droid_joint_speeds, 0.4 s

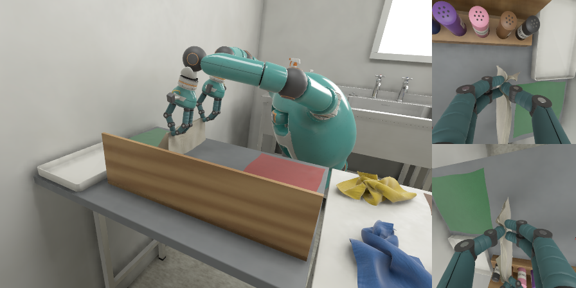R joints 149 7 -98 40 113 -88 -75, 569 163 145, 26 -6 -96, -69 69 -23, 0, tips 0 -7 142, 12 9 145, -12 9 145. L joints 131 64 -89 57 -77 84 -22, 700 299 143, 26 -4 -96, 69 -69 22, 0, tips 0 4 142, 12 -7 144, -12 -7 145. Torso joints 357. Base. Camera 778 1078 425, -25 -89 -38, -97 25 5

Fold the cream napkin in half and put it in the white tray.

[0.00, 0.01, 0.00, 0.00, 0.00, 0.00, 0.00, 1.00, 0.000, 0.000, 0.000, 0.000, 0.000, 0.000, 0.000, 0.000, 0.000, 0.00, -0.01, 0.00, -0.02, 0.00, 0.00, 0.00, 1.00, 0.000, 0.000, 0.000, 0.000, 0.000, 0.000, 0.000, 0.000, 0.000, 0.000, 0.108, -0.072, -0.005]
